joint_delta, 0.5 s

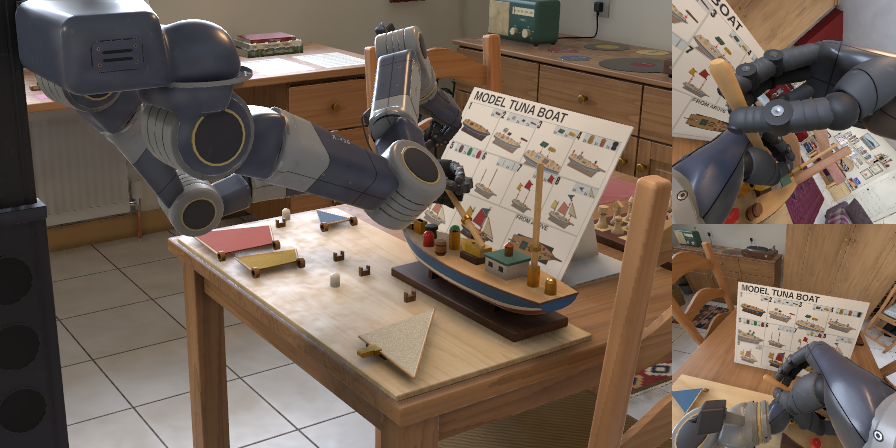R joints -2 71 -51 65 36 -73 68, 636 109 235, 2 50 -87, 99 -12 -5, 5, tips 15 36 124, 23 56 125, 7 56 125, -10 40 58, -21 40 53. L joints 9 41 -19 51 104 -63 0, 616 -13 190, -26 -96 2, -97 26 -1, 0, tips 15 -42 124, 24 -51 125, 6 -52 125, -10 -41 61, -22 -40 55. Torso joints 522. Base. Camera -359 -1230 651, 50 81 -32, 85 -52 -1

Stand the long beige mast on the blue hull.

R500500500500500500500495t501510497i499496498m499494497r499502498l500501499 L500500500500500500500509t500508500i500491500m500492500r500500505l500500503 B500500500
